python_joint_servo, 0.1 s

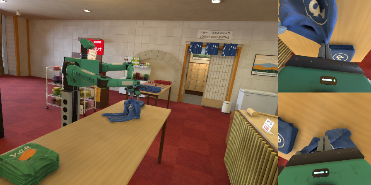R joints 78 0 -82 61 -106 74 28, 704 125 169, 16 23 -96, 53 -84 -11, 3. L joints 101 35 -118 106 79 -76 -36, 592 204 168, 17 23 -96, -94 33 -9, 3. Torso joints 697. Base. Camera 1246 -1415 593, -33 92 -20, 93 35 10
right.servo_j([1.357, 0.007, -1.439, 1.061, -1.845, 1.293, 0.491])
right.gripper.move(0.003)
left.servo_j([1.767, 0.607, -2.057, 1.842, 1.379, -1.330, -0.629])
left.gripper.move(0.003)
torso.move(0.697)
base.move(0.000, 0.000, 0.000)

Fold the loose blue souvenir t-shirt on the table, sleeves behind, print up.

right.servo_j([1.316, -0.019, -1.452, 1.045, -1.869, 1.225, 0.451])
right.gripper.move(0.002)
left.servo_j([1.734, 0.620, -2.091, 1.867, 1.314, -1.333, -0.542])
left.gripper.move(0.002)
